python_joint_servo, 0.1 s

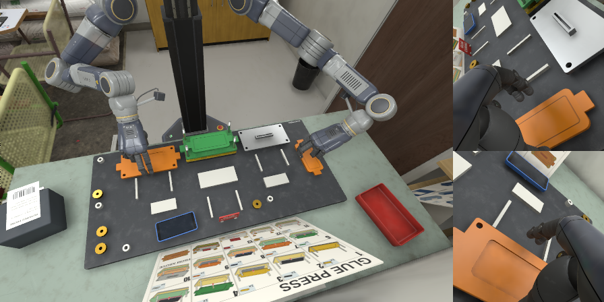R joints 66 53 -88 115 31 -78 42, 474 -215 55, 2 0 -100, 100 1 2, 96, tips 15 -10 124, 24 105 125, 6 104 126, -10 40 66, -21 39 59. L joints 39 74 -64 30 97 -97 -101, 574 339 52, 0 -1 -100, 1 100 -1, 70, tips 15 -5 124, 24 -89 126, 6 -89 125, -10 -40 66, -21 -39 60. Torso joints 545. Base. Camera 870 -79 654, -51 18 -84, 25 97 5
right.servo_j([1.159, 0.924, -1.528, 2.009, 0.545, -1.356, 0.726])
right.gripper.move(0.096)
right.move_thumb(0.015, -0.010, 0.124)
right.move_index(0.024, 0.105, 0.125)
right.move_middle(0.006, 0.104, 0.126)
right.move_ring(-0.010, 0.040, 0.066)
right.move_little(-0.021, 0.039, 0.059)
left.servo_j([0.686, 1.300, -1.121, 0.521, 1.694, -1.687, -1.768])
left.gripper.move(0.070)
left.move_thumb(0.015, -0.005, 0.124)
left.move_index(0.024, -0.089, 0.126)
left.move_middle(0.006, -0.089, 0.125)
left.move_ring(-0.010, -0.040, 0.066)
left.move_little(-0.021, -0.039, 0.060)
torso.move(0.545)
base.move(0.000, 0.000, 0.000)

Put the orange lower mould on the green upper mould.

right.servo_j([1.180, 0.897, -1.563, 1.995, 0.513, -1.324, 0.718])
right.move_middle(0.006, 0.105, 0.126)
left.gripper.move(0.069)
left.move_thumb(0.015, -0.004, 0.125)
left.move_middle(0.006, -0.090, 0.125)
left.move_little(-0.022, -0.039, 0.060)
